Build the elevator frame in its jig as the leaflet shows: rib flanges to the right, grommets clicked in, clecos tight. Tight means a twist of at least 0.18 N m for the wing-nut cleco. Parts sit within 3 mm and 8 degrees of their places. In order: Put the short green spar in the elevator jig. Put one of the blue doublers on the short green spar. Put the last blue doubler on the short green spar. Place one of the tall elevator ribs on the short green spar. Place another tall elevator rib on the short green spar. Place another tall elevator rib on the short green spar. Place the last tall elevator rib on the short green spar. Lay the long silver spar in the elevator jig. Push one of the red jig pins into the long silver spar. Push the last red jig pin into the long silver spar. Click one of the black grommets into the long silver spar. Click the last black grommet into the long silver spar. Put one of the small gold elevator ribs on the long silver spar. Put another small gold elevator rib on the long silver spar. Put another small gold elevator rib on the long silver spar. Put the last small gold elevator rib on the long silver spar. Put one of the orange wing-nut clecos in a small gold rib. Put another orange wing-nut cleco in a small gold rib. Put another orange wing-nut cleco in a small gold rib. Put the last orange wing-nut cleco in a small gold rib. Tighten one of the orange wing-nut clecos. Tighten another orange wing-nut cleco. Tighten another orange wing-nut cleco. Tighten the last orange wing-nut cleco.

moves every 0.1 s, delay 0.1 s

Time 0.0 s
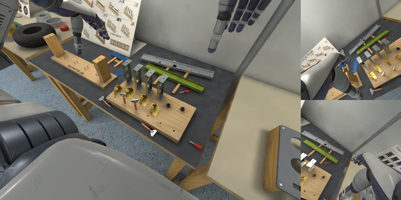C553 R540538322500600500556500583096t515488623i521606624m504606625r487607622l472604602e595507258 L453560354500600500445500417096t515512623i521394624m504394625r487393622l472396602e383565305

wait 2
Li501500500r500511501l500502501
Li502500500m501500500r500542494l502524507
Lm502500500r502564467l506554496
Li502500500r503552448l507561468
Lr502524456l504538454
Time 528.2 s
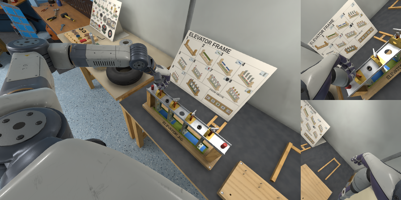C553 R646538235500600500556500583096t515488623i521606624m504606625r487607622l472604602e624549159 L514621362500600500411500454000t516458622i524441625m506446623r490460564l479461558e412562336

L501499500500538500500t503476488r500500497l501500498
L500500500500539499500t503478489r500500497l500500498e514501508
L500500500499542499500t503481492i498513495m500508496r500500497l500500498
L501500500500547500500t502488496i498510497m500505498l500500498e530504515
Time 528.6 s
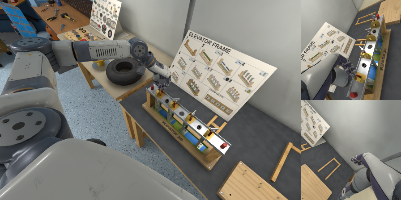C553 R646538235500600500556500583096t515488623i521606624m504606625r487607622l472604602e624549159 L514621362500600500400500509000t515458622i523443625m505446623r490460561l479461555e415562338

L501500500500550500500t502487495i498510496r500499497l500499498
L501500500500552500500l500499498
L501500500500553501500i498511496m500506497l500499498e547502515
L500500500500554501500t501488496i498510497r499499499
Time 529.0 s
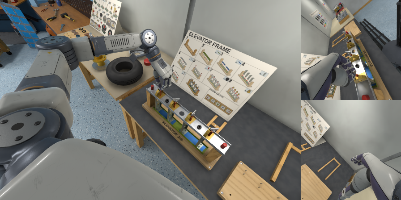C553 R646538235500600500556500583096t515488623i521606624m504606625r487607622l472604602e624549159 L514620362500600500431500572000t515459623i523443625m505446623r490459558l479460553e429565344

L500500499500554501500l500499499
L500500499500554501500t501490497i499508497m500504498e547499507
L500500500501554501500t501495498i500503498m500502499r501500500e542491505
L500501500501553501500t500500499i500499500m500499500l500501500e538478504
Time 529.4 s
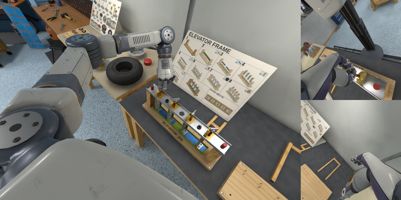C553 R646538235500600500556500583096t515488623i521606624m504606625r487607622l472604602e624549159 L514620362501600499502501600000t515459623i523443626m506446623r490459557l478459551e448565349

L499500500501536502500t500502499i500497500m500497500
L499500500501515502500t499504500i500496500m500495500e512489501
Lt499509500i500493499m500492501r500502503l501501502
Lt499511501i500494500m500493502r499501506l501501505
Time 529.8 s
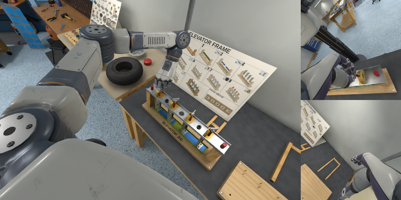C553 R646538235500600500556500583096t515488623i521606624m504606625r487607622l472604602e623549159 L514620362500600500551500586005t515462623i524440625m506443623r491459557l478460551e458558350

Lt500508501i500497500m500494502
Lt500503501r500500503
L500500500r500500502l500500502
Lm501499500r500500502
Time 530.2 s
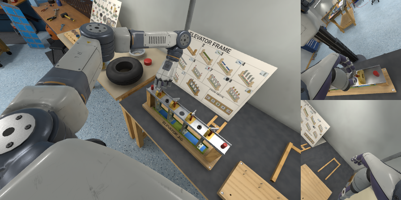C553 R646538235500600500556500583096t515488623i521606624m504606625r487607622l472604602e624549159 L514620362499600500551500586022t515472624i524434625m506436625r490460563l479461556e459558350

L500497500500491500500l500500502
L500491500500471499500r500500502l500500502
L500488500500453499500e468500499
L499492500500445499500l500500501e460499498
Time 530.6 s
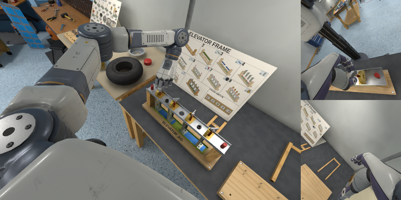C553 R646538235500600500556500583096t515488623i521606624m504606625r487607622l472604602e623549159 L514619362500600501535500594022t515471624i524435625m507435625r490460565l479461558e455558350

L499497500500449499500e459498496
L499500500499464499500
L501499500499475499500
L501500500500480500500
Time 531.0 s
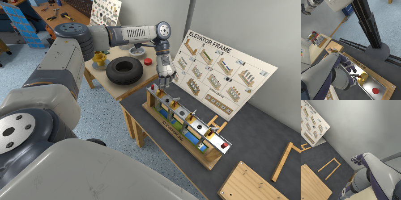C553 R646537235500600500556500583096t515488623i521606624m504606625r487607622l472604602e624549159 L514616362500600500468500595022t515471624i524435625m507435625r490460566l478461559e441557348

L501500500500481500500
L500500500500482500500
L499500500500476499500
L499501500501462500500e467494489
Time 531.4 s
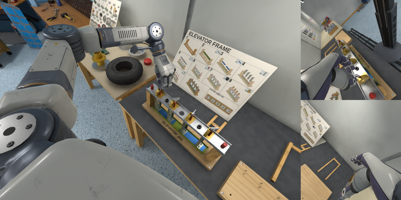C553 R646538235500600500556500583096t515488623i521606624m504606625r487607622l472604602e624549159 L514616362499600500442500582022t515471624i524435625m507435625r490460566l478461559e433557346

L499500500500452500500
L500499500500451499500
L500499499501454499500e471489487
L500500499501458500500
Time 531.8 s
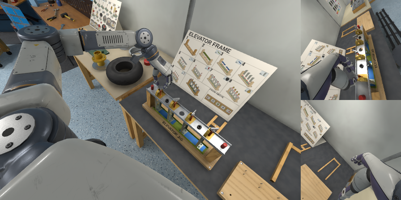C553 R646538235500600500556500583096t515488623i521606624m504606625r487607622l472604602e624549159 L514617362499600500405499532022t515471624i524435625m507435625r490460566l478461559e419556341

L500500500500462499500
L500500500500464499500
L501500499500464500500
Re501500500 L501500499500462500500e500509500
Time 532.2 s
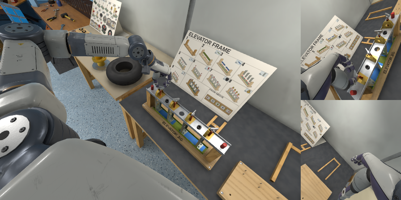C553 R646539235500600500556500583096t515488623i521606624m504606625r487607622l472604602e624549159 L514617362500600500403500475022t515471624i524435625m507435625r490460566l478461559e412553337

Re501500500 L501500500500461499500t500496500i500503500m500504500e504519502
L500506501500456499500t500495500i500504500m500505500e513525506
L500512501500451500500i500504500m500505500e526523512
L501511501501471500500t500496500i500505500m500505500e517515508
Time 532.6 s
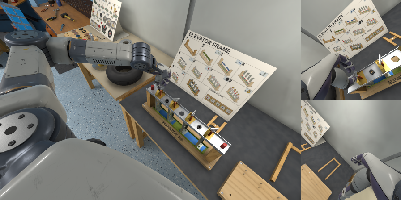C553 R646538235500600500556500583096t515488623i521606624m504606625r487607622l472604602e624549159 L514618362500600499433500426016t515469624i524437625m507438625r490460566l478461559e414559338

L501505501501502500500t500496500i500505500m500505500e499504499
L499502501500526501500t500496500i500505500e486495493
L498500500500536501500t501494498i499503499m499503499
L498500500500540500500t502483493i498508496m499507496r500499498l501500498
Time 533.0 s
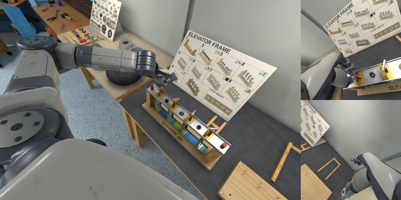C553 R646539235500600500556500583096t515488623i521606624m504606625r487607622l472604602e623549159 L514621362500600500439500421008t515465625i524441626m507443625r490460566l478461559e415561339

L500501500499540500500t502477490i498512495m499509495r500500497
L501500501500539500500t501481492i498512495l501499497
L501500501500538499500t501479491i498513495m499510495r500500497
L500500501500538499500r500500497l500500498
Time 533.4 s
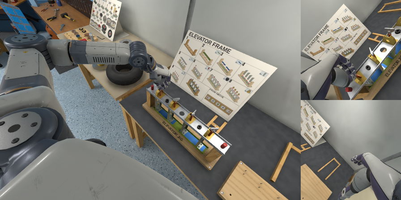C553 R646538235500600500556500583096t515488623i521606624m504606625r487607622l472604602e624549159 L514621362499600500406499467000t516459622i524443625m506446624r490460563l479461557e412559337

L500500500500539500500i497513495m500511495r500500497l500500498
L500500500500540500500t501481491m500509495r500500497l500500498e520500511
L501500500500545500500t501483493i497512496m500508496l500499498
L501500500500553500500t499485494i498510496m500507496r500499497l500499498
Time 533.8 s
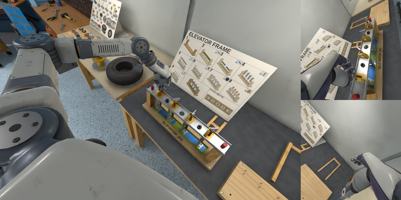C553 R646538235500600500556500583096t515488623i521606624m504606625r487607622l472604602e624549159 L514621362500600500403500523000t517459623i523443625m506447624r490460560l479460554e417560340

L501500500500558500500t499487495m500506497l500499498
L500500500500560500500t499488496i499509497m500505498l500499498e553504517
L500500500500560501500t498490496i500507497m500504498r499499499
L500500500500560501500t498491497i500506498
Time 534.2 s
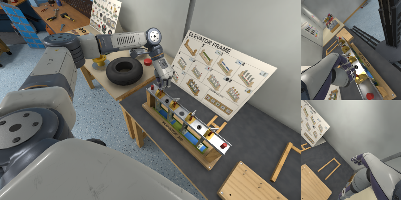C553 R646538235500600500556500583096t515488623i521606624m504606625r487607622l472604602e624549159 L514621362501600500449500586000t516460623i523444625m506447624r491459557l478459552e435563346

L500501499500560501500t499496499i499503499m500502499e549496506
L500501499501560502500t500500499i499500500m499500500r501501500l500500501e545488504
L500500500501545502500t500502500i499498500m500498500e532486502
L500500501501522502500t500504500i500496500m500495500
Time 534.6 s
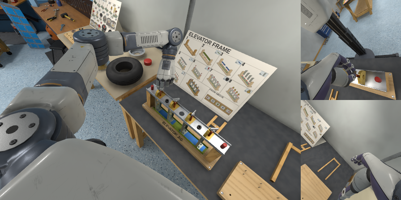C553 R646538235500600500556500583096t515488623i521606624m504606625r487607622l472604602e624549159 L514621362501600500534500594001t517461624i523443625m506447624r490459557l478458551e455561349

Lt498508500i500492499m500490500r500501502l500500501
Lt498510501i500491500m500491501r499499505l501502504
L499501500500500500500t498507500i500496500m500493501r499500505l501502505
L500500500t499503501i501500501l500501502
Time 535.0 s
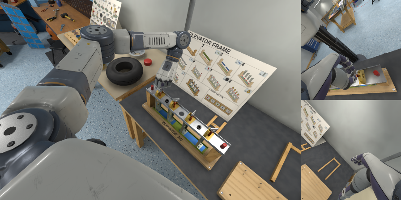C553 R646539235500600500556500583096t515488623i521606624m504606625r487607622l472604602e624549159 L514621362500600500551500586017t516468624i523435625m506439624r491460559l478459553e459559350

L501498500500494500500r500500502l500500502
L501492500500474500500r500500502l500500502
L499489500500454500500m500499500r500500502l500500502e468496499
L498492500500445500500r500500502l500500502e458498497
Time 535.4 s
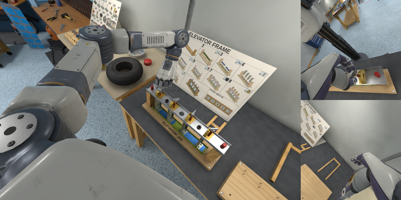C553 R646539235500600500556500583096t515488623i521606624m504606625r487607622l472604602e623549159 L514619362500600500537500593021t515472625i524435626m506435625r490459563l478460557e456560350

L498497500500443499500r500500502e451499494
L499499500500442499500r500500502
L500499500500443500500l501501501
L500499500500442500500e449496484
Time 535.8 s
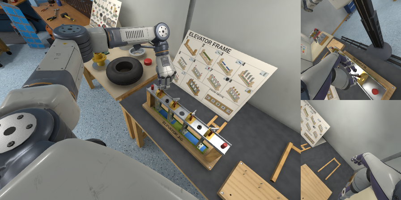C553 R646538235500600500556500583096t515488623i521606624m504606625r487607622l472604602e624549159 L514617362500600501458499591022t515472625i524435626m506435625r490460565l478460559e438558347

L500500499500444499500
L499500499500449498500
L499500499500454498500
L500499500500458499500e478490489
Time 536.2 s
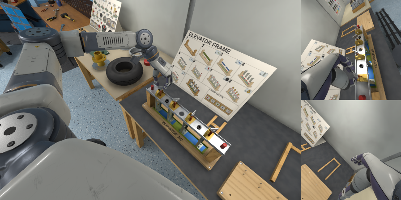C553 R646538235500600500556500583096t515488623i521606624m504606625r487607622l472604602e624549159 L514617362499600500405499532022t515472625i524435626m506435625r490460566l479461560e419557341

L501500499500462499500
L502500499501464499500
Re500500501 L501500499500464500500e495503497
Re499500501 L500499500500462500500e500514500
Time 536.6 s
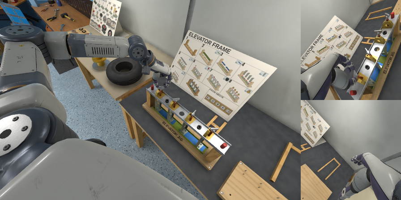C553 R646538235500600500556500583096t515488623i521606624m504606625r487607622l472604602e624549159 L514617362500600500403500475022t515472625i524435626m506435625r490460566l479461560e412554337

L500500500500460500500e505522502
L500504501500456500500t500494500i500506500m500504501e515529506
L501511501500449500500e527531511
L501512501500460500500t500494500i500506500m500505500e526522510
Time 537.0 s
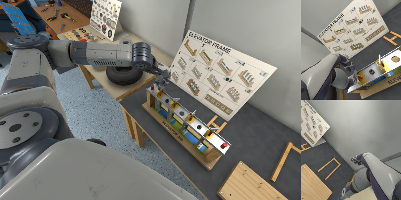C553 R646538235500600500556500583096t515488623i521606624m504606625r487607622l472604602e624549159 L514617362500600499433500425020t515471625i524436626m506435625r490460566l479461560e415562338

L501507500501491500500t500495500i500501500m500506500
L499503500501521501500t500497499i499503499m500502499
L498501499500539501500t501486495i498508497m500507497r500500498l500500498
L498501499499545500500t502477491i497514495m500510495r500500497
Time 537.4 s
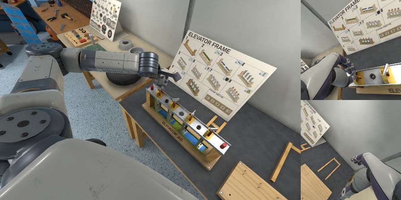C553 R646539235500600500556500583096t515488623i521606624m504606625r487607622l472604602e623549159 L514621362500600500448500414008t515464625i524440626m506442626r490460566l479461560e417567339

L499501500499544500500t503475489i497516494m499511495l501500497
L501501501500540500500i498515494m499509495r500500497
L501501501500538499500t502480491m499510495r500500497l501499497
L500500501500539499500t502482492i498513495
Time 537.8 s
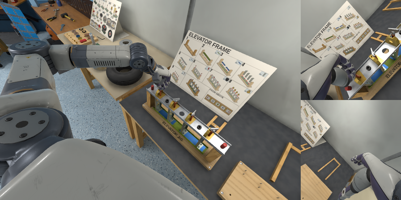C553 R646539235500600500556500583096t515488623i521606624m504606625r487607622l472604602e624549159 L514621362499600500408499460000t515459623i523444625m505445624r490460563l479461557e412564336

L500500501500539500500t502483493i497511496m500509496r500500497l500500498
L500500501499542500500t502485494i498510496m500508496l500500498
L501500500499546500500t501487495i499509497m500507497r500499497l500500498e526506513
L501501500500551500500t501490496i499508497m500506497l500499498
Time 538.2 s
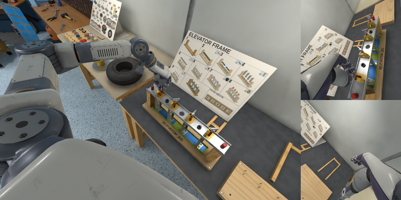C553 R646538235500600500556500583096t515488623i521606624m504606625r487607622l472604602e624549159 L514621362499600501401499517000t515459623i523444625m505445624r490460560l479461554e416565339

L501501500500553500500t500491496i498507497m500505497r500499498l500499498
L501501500499554500500t500492497e547505516
L501500500499554501500t500492497i499506498m500504498r499499499l500499499
L501500500500554501500t501488496i499508498m500505498e549494512
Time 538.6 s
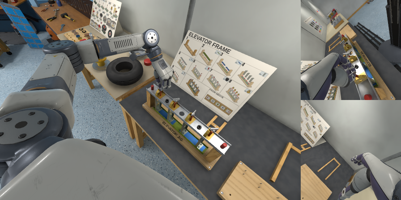C553 R646538235500600500556500583096t515488623i521606624m504606625r487607622l472604602e624549159 L514621362501600500440500580000t515460623i523444625m506445623r490459557l479459552e432568345

L501500500501554501500t501485495i498509497m500506497
L501500500501554501500t500492497i499504498m500503498e544493506
L501501499500554501500t499500500i500500499m499500500r501500500e541483505
L501500499500542502500t500502500i500498500m500498500e530478503
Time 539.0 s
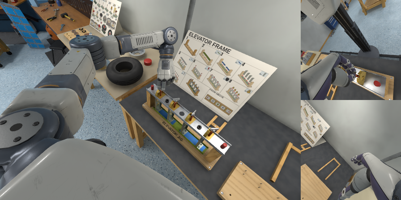C553 R646538235500600500556500583096t515488623i521606624m504606625r487607622l472604602e624549159 L514621362502600500515500599000t516460623i523444625m506446624r490458557l478459551e451566349

L501500499501521502500t499504500i500496500m500495501
L500501500501506501500t498508500i500493500m500492501r500501502l500501502
Lt498510500i500492500m500492501r499501504l500502504
Lt499508501i500495500l500501503
